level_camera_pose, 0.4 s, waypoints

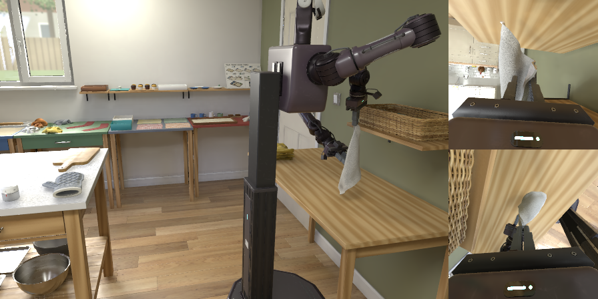R 591 285 1472, 10 98 19, -68 21 -70, 2. L 595 486 1523, 34 38 -86, 93 0 37, 24. Base. Camera 676, 0 27 96, 100 0 0
R648571618510598519432521430002 L649621631534538414593500537024 B500500500

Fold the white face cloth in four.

R648571618510598519432521430000 L649624631
